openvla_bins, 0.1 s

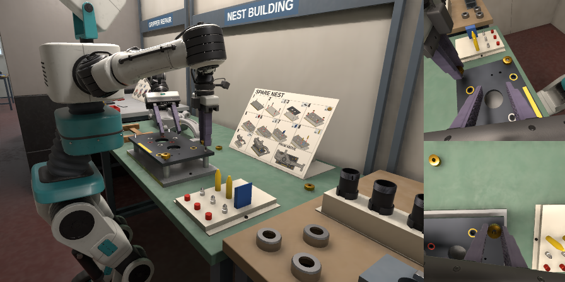R -23 0 956, 0 95 30, 40 28 -87, 29. L -153 -37 988, 28 87 -41, -92 12 -39, 52. Base. Camera 384, 0 -95 -30

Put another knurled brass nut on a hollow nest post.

128 130 129 128 128 128 1 128 128 128 128 128 128 104 128 128 128
